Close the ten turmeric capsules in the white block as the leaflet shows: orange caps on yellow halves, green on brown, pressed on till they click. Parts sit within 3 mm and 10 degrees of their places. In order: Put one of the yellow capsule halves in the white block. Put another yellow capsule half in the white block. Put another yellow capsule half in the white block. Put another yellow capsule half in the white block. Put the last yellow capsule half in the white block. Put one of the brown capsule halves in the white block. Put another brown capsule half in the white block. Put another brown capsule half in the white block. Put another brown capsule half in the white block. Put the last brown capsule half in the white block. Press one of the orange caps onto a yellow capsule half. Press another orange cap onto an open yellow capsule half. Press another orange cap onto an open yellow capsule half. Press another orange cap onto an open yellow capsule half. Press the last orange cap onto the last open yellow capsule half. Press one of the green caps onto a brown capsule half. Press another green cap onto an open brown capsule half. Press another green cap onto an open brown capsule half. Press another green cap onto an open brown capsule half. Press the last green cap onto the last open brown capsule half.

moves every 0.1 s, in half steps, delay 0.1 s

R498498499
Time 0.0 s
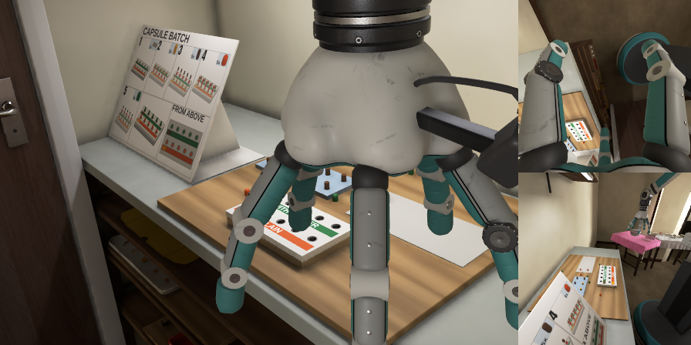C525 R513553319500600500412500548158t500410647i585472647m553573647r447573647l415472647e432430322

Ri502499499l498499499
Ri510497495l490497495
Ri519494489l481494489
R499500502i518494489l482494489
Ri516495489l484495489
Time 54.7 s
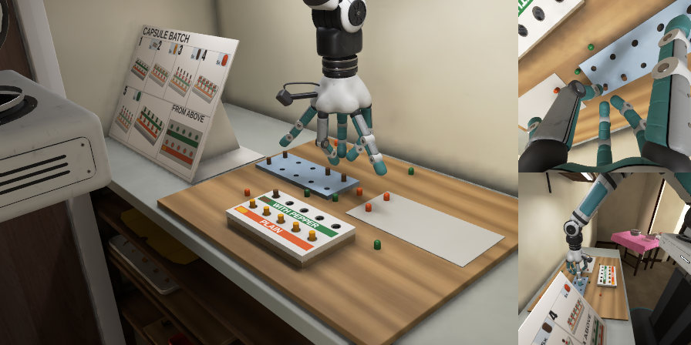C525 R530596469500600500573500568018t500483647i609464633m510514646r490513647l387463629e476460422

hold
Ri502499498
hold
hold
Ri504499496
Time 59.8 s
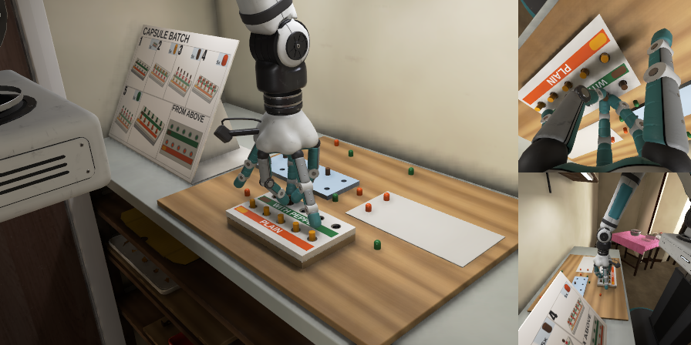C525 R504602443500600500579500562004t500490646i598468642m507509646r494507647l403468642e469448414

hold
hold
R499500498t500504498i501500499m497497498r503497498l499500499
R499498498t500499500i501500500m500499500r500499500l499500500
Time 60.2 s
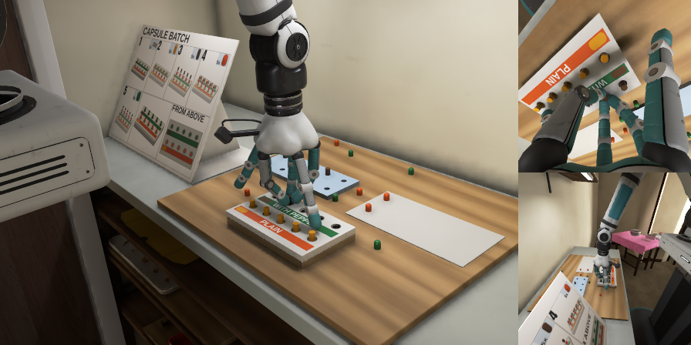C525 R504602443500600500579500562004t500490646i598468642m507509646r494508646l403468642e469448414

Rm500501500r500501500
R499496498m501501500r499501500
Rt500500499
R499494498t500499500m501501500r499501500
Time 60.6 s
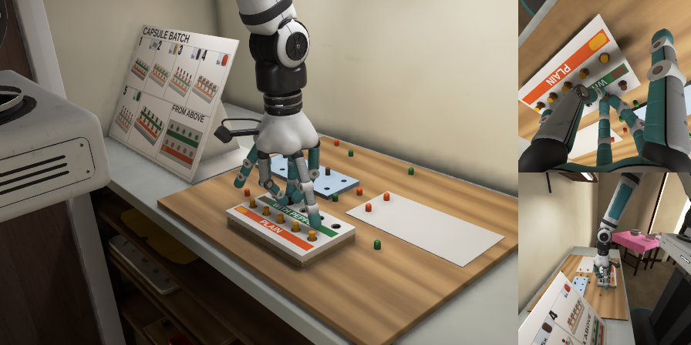C525 R504602444500600500579500562008t500489647i598468641m508510647r493509647l403468642e469448414

R499484498t500495500m503504500r497505500l499499499
R500474498t500495500i508497494m502504500l492497494
R502470500i510497492m501502500l489497492
R508472510i511496491r499502500l490497492
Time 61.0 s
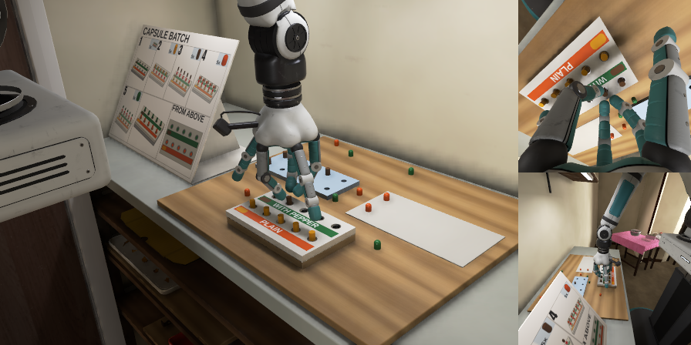C525 R504598444500600500579500562016t500484646i601467639m510513647r491513647l398467639e467446413

R525480539i508497493l492498493
R543492568i506498495
R552500587l494498494
R557500595
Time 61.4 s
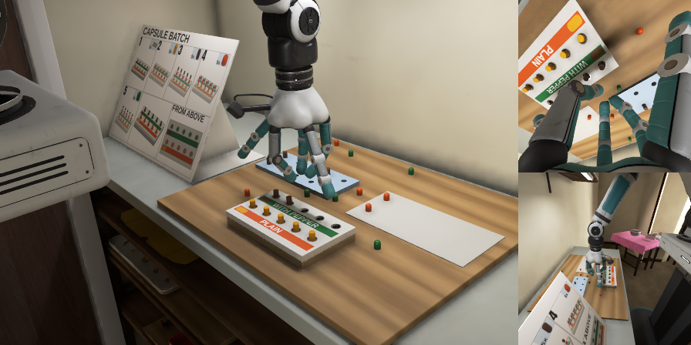C525 R511595455500600500579500562018t500483646i612463630m510513647r490514647l392465634e467447415

R552500587l494498494
R546500573l496499496
R534500554
R522500536l496499496
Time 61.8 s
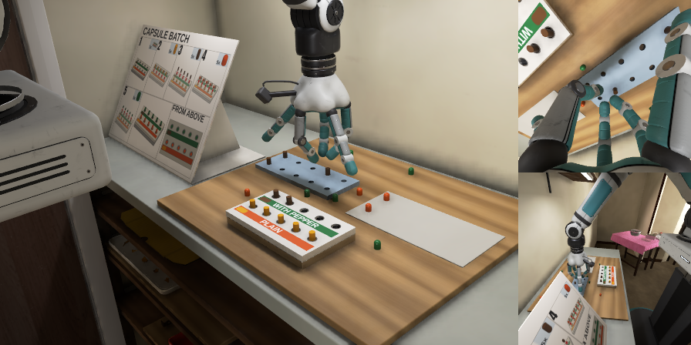C525 R522596474499600499579501562018t500483646i613463629m510513647r490514647l391465632e472459425

R512500519l496498496
R506498508
hold
hold
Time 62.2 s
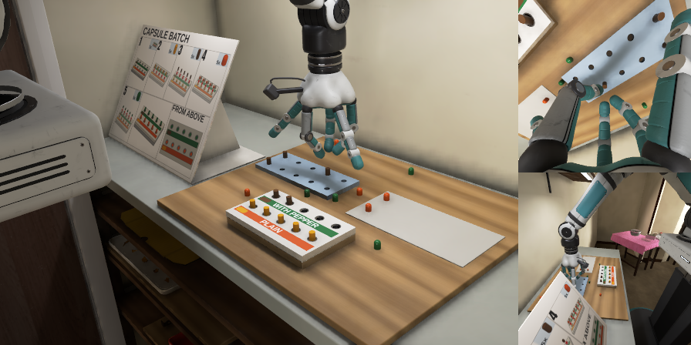C525 R524596477500600500579500562018t500483646i613463629m510513647r490514647l389464631e473461426

hold
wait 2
R499510498
R499520498
R499526498
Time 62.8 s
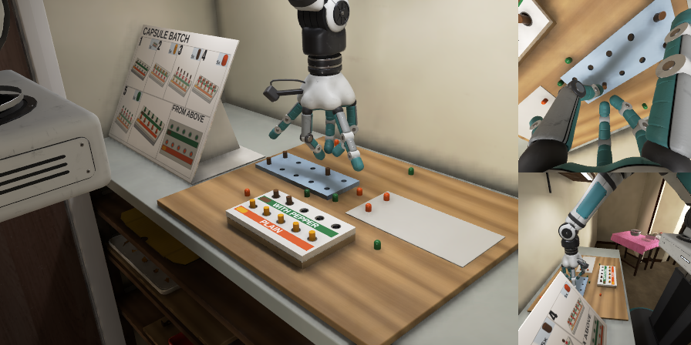C525 R524598477500600500579500562018t500483646i613463629m510513647r490514647l389464631e473462427

R500526498
R499524496
R499522496t500501500m499499500r501498500
R499514498t500505500m497496500r503496500
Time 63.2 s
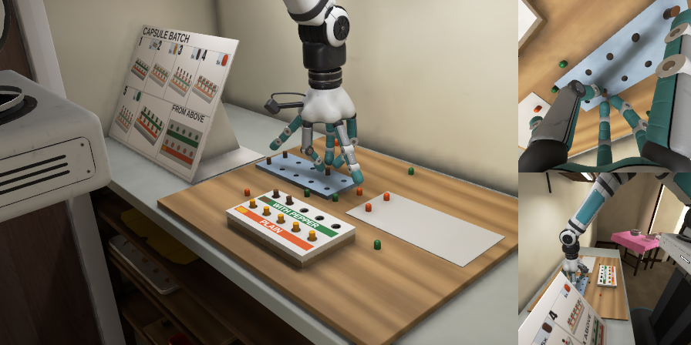C525 R524604477500600500579500562017t500483646i613463629m510513647r490514647l389464631e475466428

R499510498r503496500
Rt500505500m497496500r503495500
Rt500505500m497495500r503495500
R500498498t500505500m497495499r504495499
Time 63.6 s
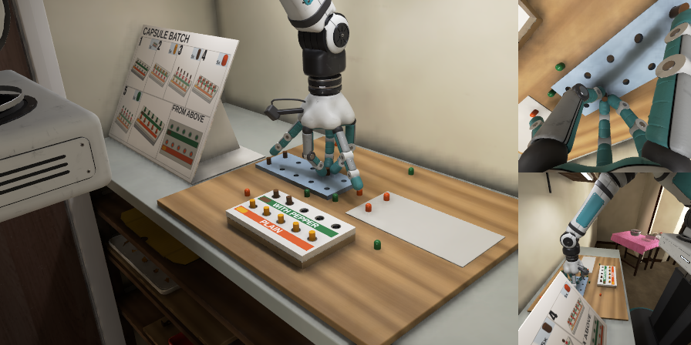C525 R524605477500600500579500562007t500489647i613463629m507509647r493509648l389464631e475467429

Rt500501499m499498498r502498498l499500499
Rt500504496i499501501m497496496r504496496
Rt500508494i496502504m495494495r505494495l503501503
R500496498t500509494i493502506r505493495l506502505
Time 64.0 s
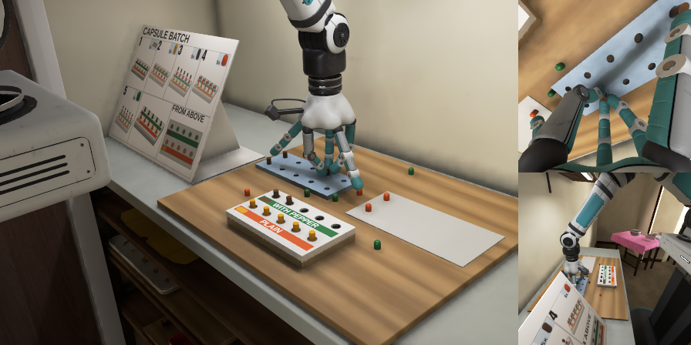C525 R524606477500600500579500562005t500489646i611464631m507508646r494508647l390464632e475467429

R501480496l507502506
R498464493t500508496i494502505l507502505
R493454480i494502505l506502504
R485450459i494502505l504502503
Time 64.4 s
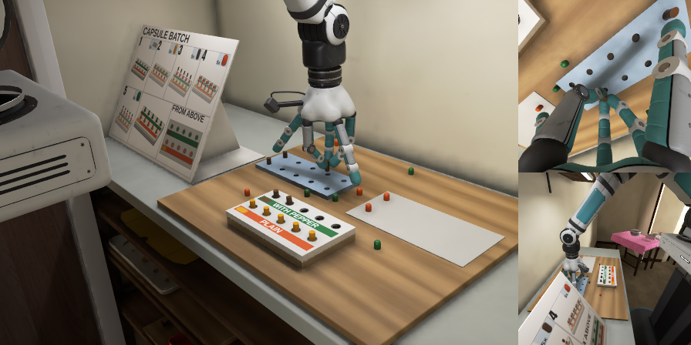C525 R523599476500600500579500562005t500490646i604466637m507508646r494508647l399467639e473462426

R475456426i496501503m495494496l506502504
R466468399
R462484387
R461496391
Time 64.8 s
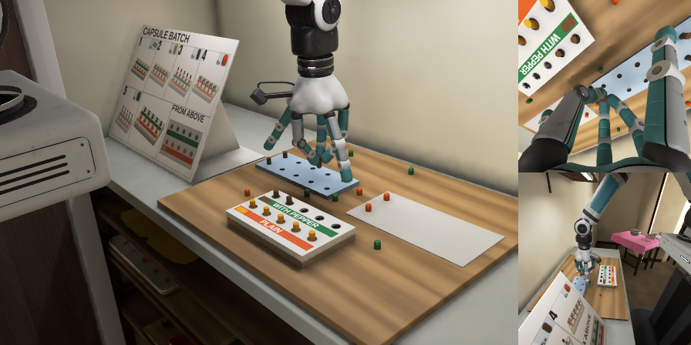C525 R517593456500600501579499562005t500490646i600467640m506508646r494508647l404469642e469449415

R466500405
R472500421
R480500441
R485500459
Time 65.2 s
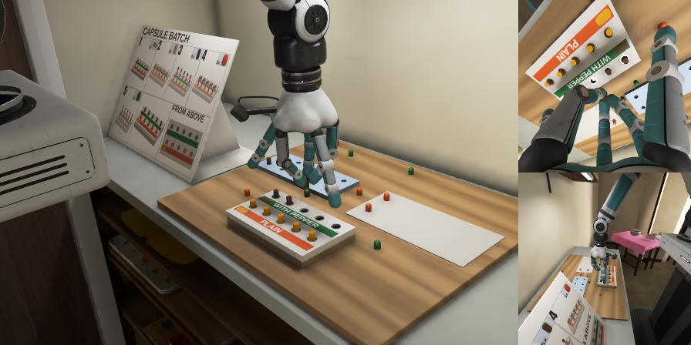C525 R511593440500600501579500562005t500490646i600467640m506508646r494508647l404469642e467444409

R493498478
R497498489
hold
hold
hold
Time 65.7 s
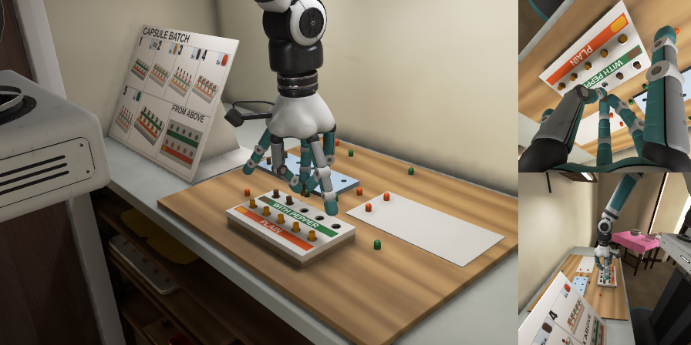C525 R509593436500600500579500562005t500490646i600467640m506508646r494508647l404469642e467442406

R499500498
hold
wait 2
R499508498
R499520498
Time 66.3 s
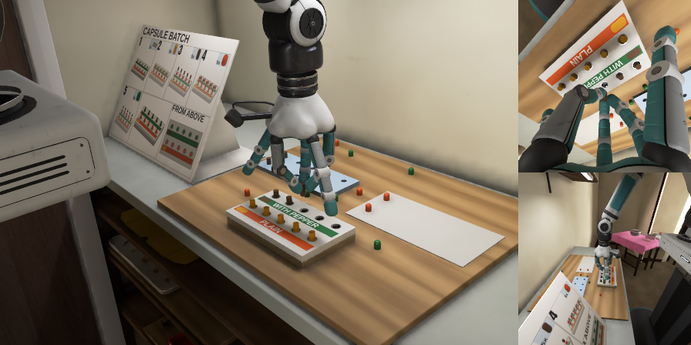C525 R509593436500600500579500562005t500490646i600467640m506508646r494508647l404469642e467443407

R499526498
R500524498
R499522498
R499520498
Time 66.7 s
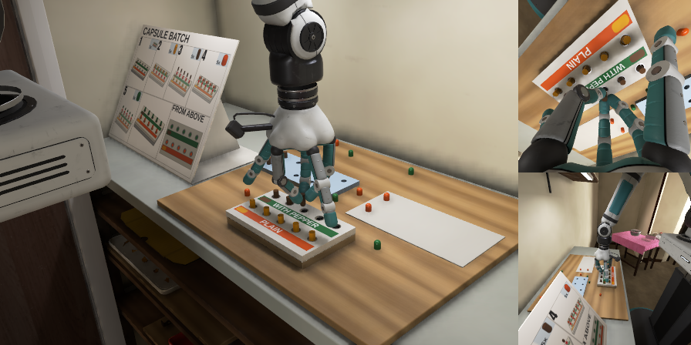C525 R509598436500600500579500562005t500490646i600467640m506508646r494508647l404469642e470446409

R499516498
R500510498
R499504498
hold
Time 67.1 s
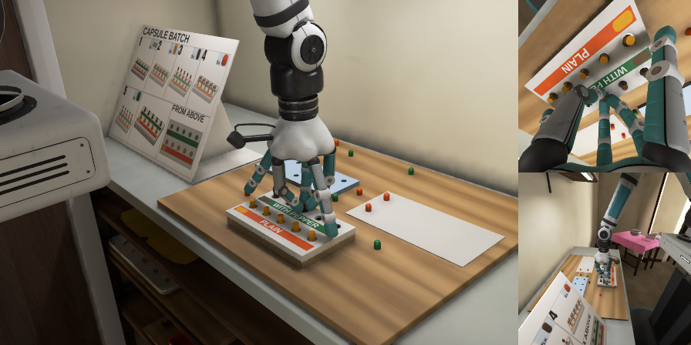C525 R509602436500600500579500562005t500490646i600467640m506508646r494508647l404469642e472448410

Rm494495496r505494496l501501501
hold
Rt500506496m496496497r504496497l501500500
Rt500502499m499498499r501498499l500499500
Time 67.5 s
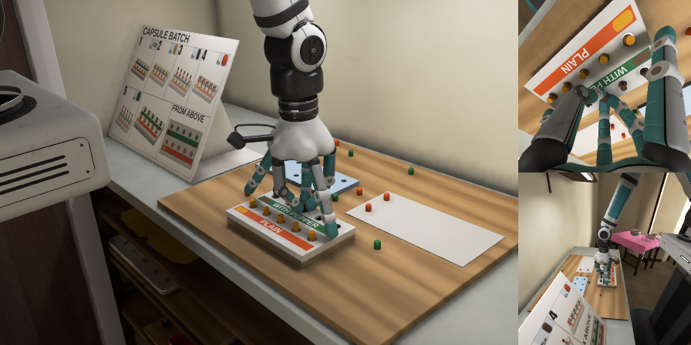C525 R509602436500600500579500562005t500490646i600467640m506508646r494508647l405469643e472448410

R499498498t500499500m501500500r500501500l499499499
hold
R499496498t500499500m501501500r499501500
Rr499501500
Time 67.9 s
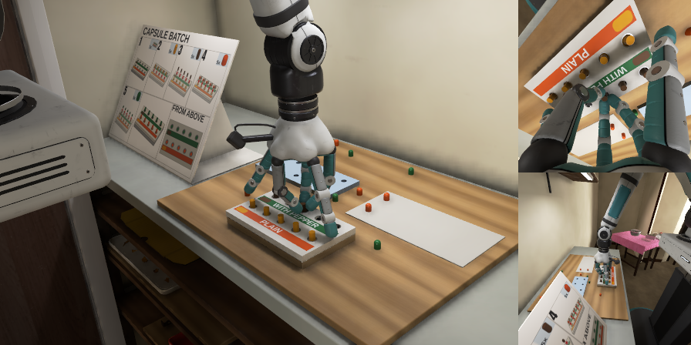C525 R509602436500600500579500562007t500488647i600467640m507509647r493509647l405469643e472448410

R499494498t500497500m502503500r498503500
R501486496t500496500i504499497m502504500r497504500l494498496
R500476498i508497494r498504500l489497492
R498470501500498500500i508498493l489497492
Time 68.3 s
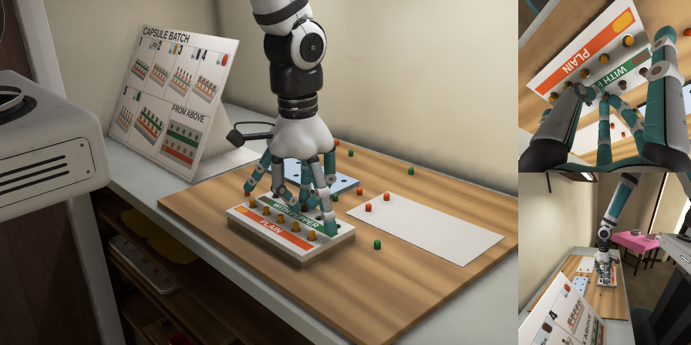C525 R509600436500600500579500562014t500485647i601467639m509512647r491512647l402468641e470446409

R495470511500494500500t500499500i505499496l489497491
R491478537500482500500i507498494l492498494
R485490568500468500500l494498495
R478496596500456500500
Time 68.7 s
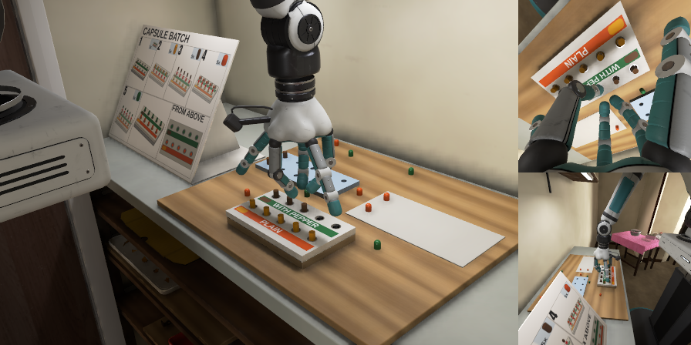C525 R508595440500600500574500567017t500483647i609465633m510513647r490514647l390465632e467444409

R474498611502448500500
R471498614502444500500
R471500614502444500500i501500499
R475500609502446500500
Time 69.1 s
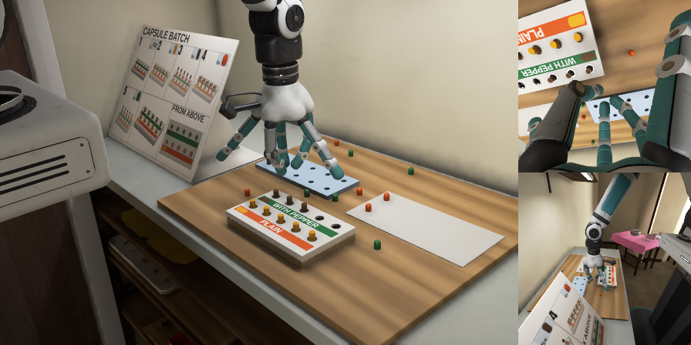C525 R502595467500600500540500592018t500483647i612464630m510513647r490514647l387463629e462450423

R477500601502452500500
R479500585502458499500
R482502570502466499500i502499498
R487500550500476500500
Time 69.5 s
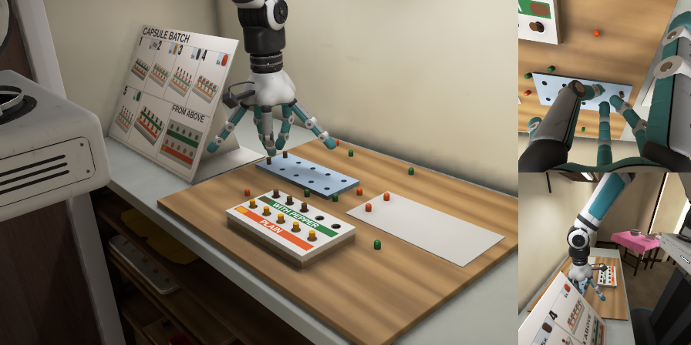C525 R498595486500600500509500600018t500483647i611464631m510513647r490514647l387463629e460455431

R492500533500484500500
R496500517502490500500
R499498506
hold
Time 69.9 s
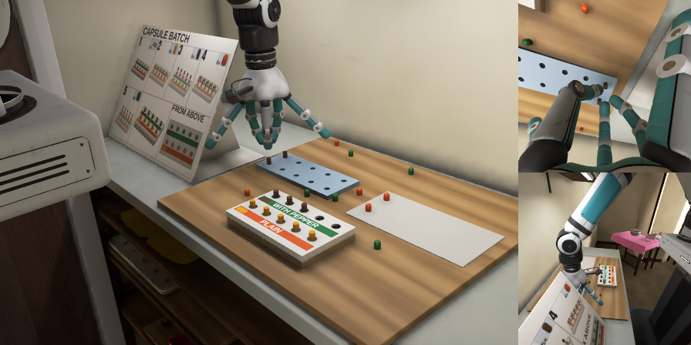C525 R496596495500600500495500600018t500483647i613463629m510513647r490514647l387463629e459459435

hold
hold
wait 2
R499508498
R499520496
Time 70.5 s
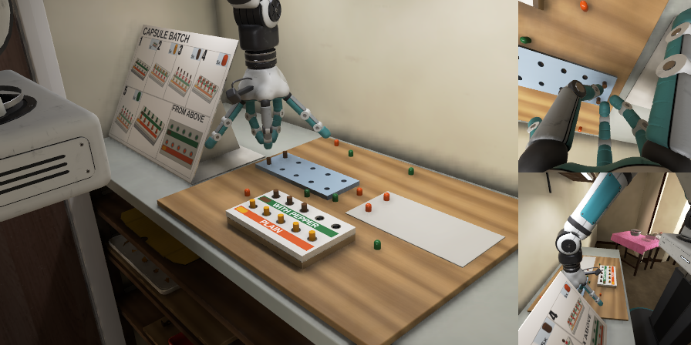C525 R496596495500600500495500600018t500483647i613463629m510513647r490514647l387463629e459459435

R499526496
R500526498
R499524498
R499520496t500502500m499498500r501498500
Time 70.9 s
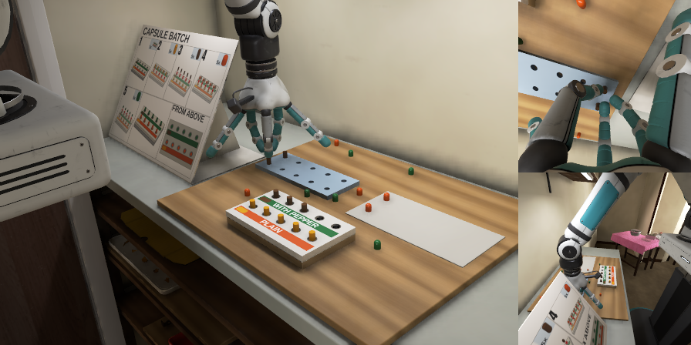C525 R496602495500600500495500600018t500483647i613463629m510513647r490514647l387463629e460463438

R500514498t500505500m497496500r503496500
R500510498t500505500m497496500r503496500
Rt500505500m496495500r503495500
Rt500505500m496495500r504495500
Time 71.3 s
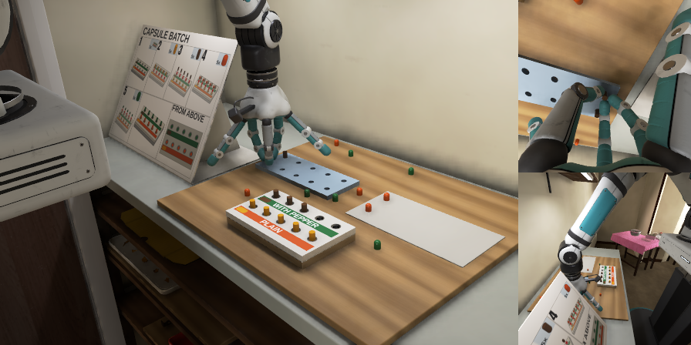C525 R496605495500600500495500600011t500487647i613463629m508511647r492511647l387463629e461465438

R499498498t500505500m496495501r504495500
Rt500503498i499500501m498497498r502497498
Rt500506495i498501502m496495494r504495495l502501502
Rt500509493i494502505m494493492r505493493l506502505
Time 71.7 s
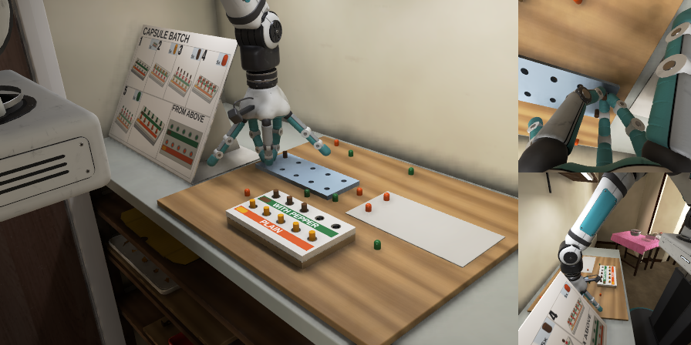C525 R496605495500600500495500600005t500489648i613463629m506508649r493508648l387463629e461465439

R501496496i493502506m495493494r505494495l507502506
R501480496i494502505m495494496l506502505
R501464494i494502505l506502505
R503454480500506500500i494502505l506502505
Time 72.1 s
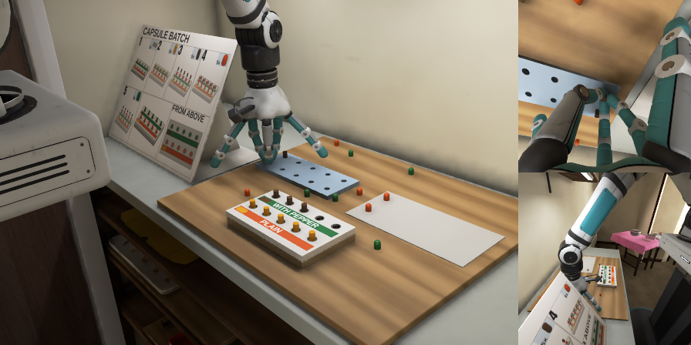C525 R496604495500600500495500600004t500490646i607465635m506508646r494508647l394465635e461464438

R510450461500516500500i494502504l506502504
R520456429500530500500
R529468400500540500500
R534482383500546500500i495502503l505501503
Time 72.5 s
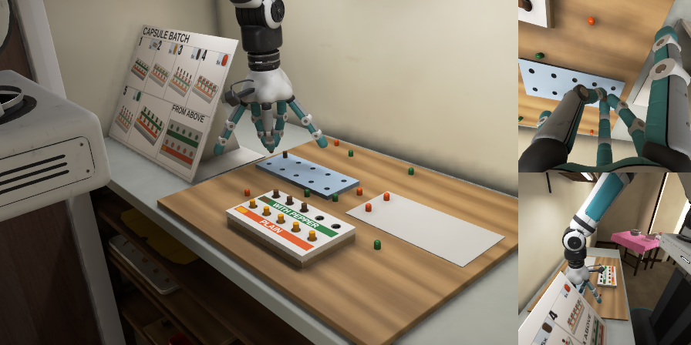C525 R499594484500600501511499599004t500490646i599468640m506508647r494508647l401468640e461452427

R535494379500550502500t500508496i494502504l506502504
R535500379500550502500
R534500381498550500500
R531498384498548500500
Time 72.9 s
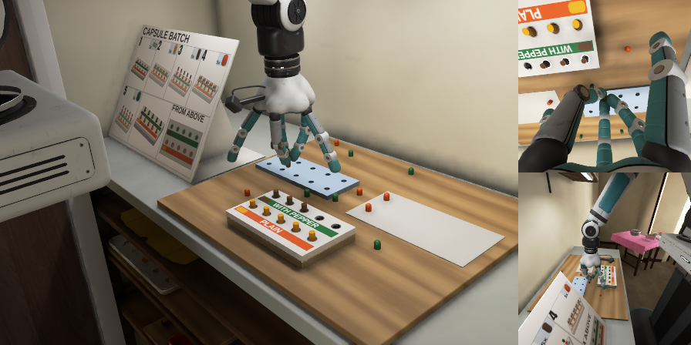C525 R506593461500600501543499590005t500490646i594470643m506508647r494508647l406469643e464447418

R529498392498544500500l500500499
R525500407498536500500
R521500425500530500500i501500499l500500499
R516500446500522500500l503501501
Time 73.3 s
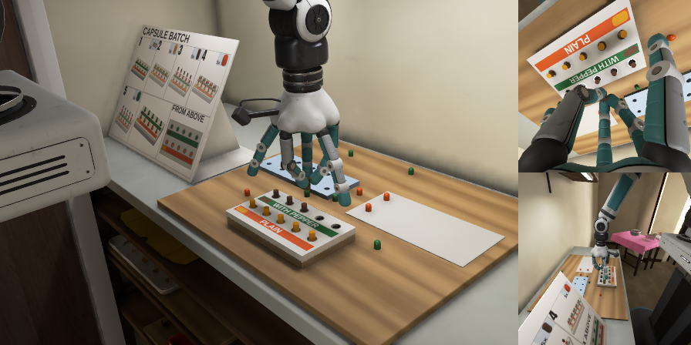C525 R512593438500600501570500572005t500490646i593470644m506508647r494508647l407470644e468443407

R510500461498516500500
R505500479498508500500i498500501
R502498490
hold
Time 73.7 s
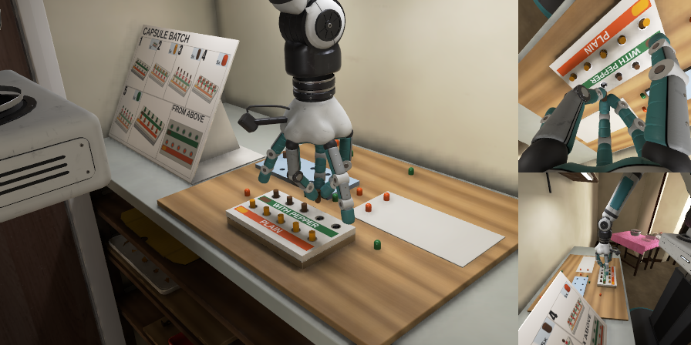C525 R515593429500600500578500562005t500490646i593470644m506508647r494508647l410471644e470443403

hold
R499498498500502500500
hold
hold
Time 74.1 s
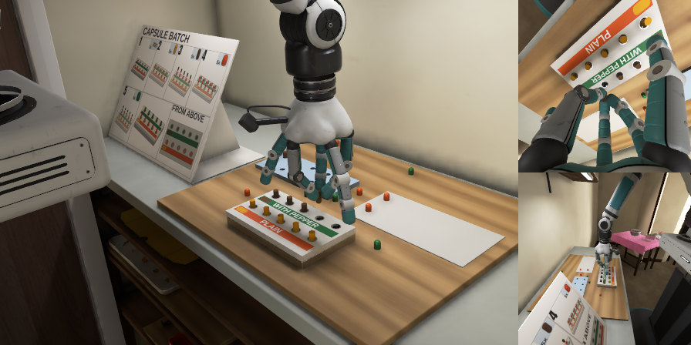C525 R515593429500600500579500562005t500490646i591470645m506508647r494508647l410471644e470443403

R499510498
R499522498
R499526498
R500524498
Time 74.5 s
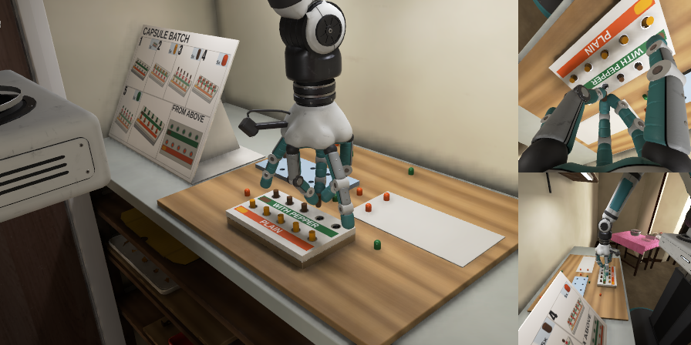C525 R515596429500600500579500562005t500490646i591470645m506508647r494508647l410471644e472445404

R499524498
R499522498
R499516498
R500510498
